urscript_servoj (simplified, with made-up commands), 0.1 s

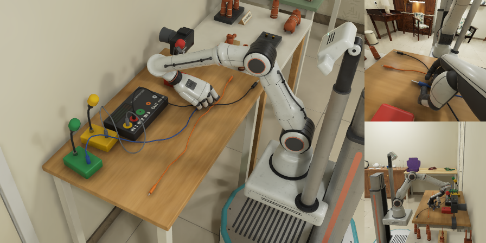R joints -8 25 90 -144 -139 75, 488 -62 11, -3 -49 -87, -100 4 1, 11, tips 24 43 155, 25 90 157, 9 61 105, -14 57 94, -30 56 84. Torso joints 246. Base. Camera -146 1281 1266, 35 -64 -69, -88 -48 0
servoj([-0.1349, 0.4287, 1.5685, -2.5092, -2.4336, 1.3045])
rq_move(234)
set_thumb([0.024, 0.043, 0.155])
set_index([0.025, 0.090, 0.157])
set_middle([0.009, 0.061, 0.105])
set_ring([-0.014, 0.057, 0.094])
set_little([-0.030, 0.056, 0.084])
set_torso([0.246])
set_base([0.000, 0.000, 0.0000])

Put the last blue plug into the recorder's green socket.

servoj([-0.1321, 0.4373, 1.5858, -2.5505, -2.3802, 1.2706])
rq_move(233)
set_ring([-0.014, 0.058, 0.093])
